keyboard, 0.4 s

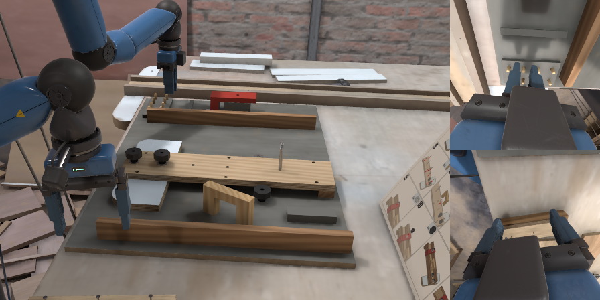R -197 464 648, 6 100 0, 99 -6 9, 90. L -153 536 1439, 1 100 -1, -20 -1 -98, 20. Base. Camera 1411, 1 46 89, 100 -2 0

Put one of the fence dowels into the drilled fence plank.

L> a12 f5 w34 q11
